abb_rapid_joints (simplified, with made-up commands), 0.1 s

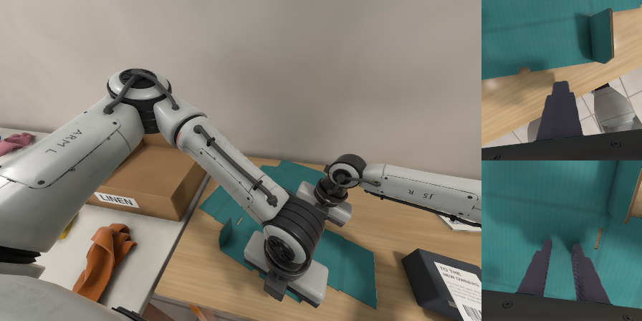R joints 91 24 -105 90 -83 68 -106, 471 -49 26, -3 17 -99, -18 -97 -16, 29. L joints 104 10 -109 122 92 -67 99, 279 -4 59, 0 -4 -100, -18 -98 4, 0. Torso joints 309. Base. Camera 151 31 512, 74 28 -61, 36 -93 0
T_ROB_R: MoveAbsJ [91.3,23.9,-105.0,90.1,-82.9,67.5,-105.7], v10, fine, tool0;
T_ROB_R: g_MoveTo 29.4;
T_ROB_L: MoveAbsJ [104.2,10.4,-108.8,122.5,92.5,-66.9,99.3], v10, fine, tool0;
T_ROB_L: g_MoveTo 0.0;
Set_torso [309.4];
Set_base [0.0,0.0,0.0];

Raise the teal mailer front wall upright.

T_ROB_R: MoveAbsJ [90.4,25.8,-104.1,89.7,-81.9,66.3,-108.2], v80, fine, tool0;
T_ROB_R: g_MoveTo 23.6;
T_ROB_L: MoveAbsJ [102.2,0.6,-107.8,114.7,92.8,-68.3,101.7], v400, fine, tool0;
T_ROB_L: g_MoveTo 0.3;
Set_base [-0.2,0.0,0.0];
